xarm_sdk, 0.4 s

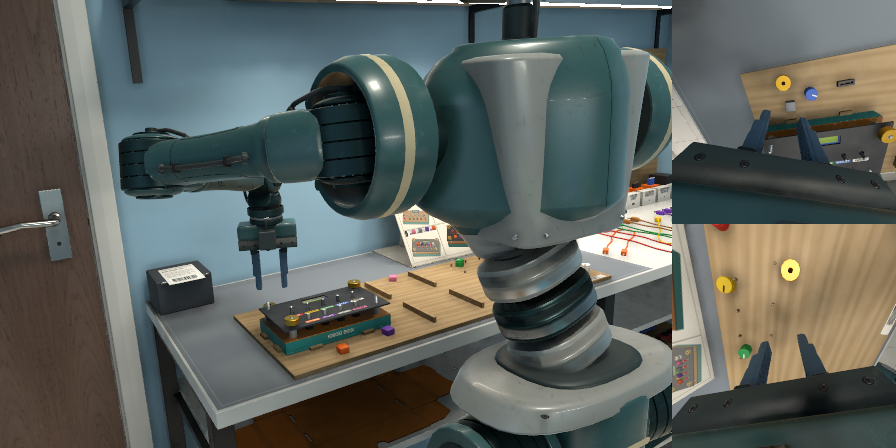R 449 -370 70, 0 0 -100, -95 -32 0, 38. L 493 171 86, 0 0 -100, -39 -92 0, 38. Base. Camera -488 539 448, 86 -45 -24, -48 -88 -6
right.set_servo_cartesian([448.6, -370.1, 69.8, 180.0, 0.2, -71.3])
right.set_gripper_position(292)
left.set_servo_cartesian([492.9, 171.5, 85.5, -179.8, 0.0, -23.0])
left.set_gripper_position(295)
base.move(0.0, 0.0, 0.0)

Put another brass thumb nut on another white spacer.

right.set_servo_cartesian([451.7, -457.3, 56.8, 180.3, 0.0, -48.3])
left.set_servo_cartesian([527.2, 165.5, 58.9, -179.7, -0.2, 12.9])
base.move(-0.1, 0.0, 0.0)
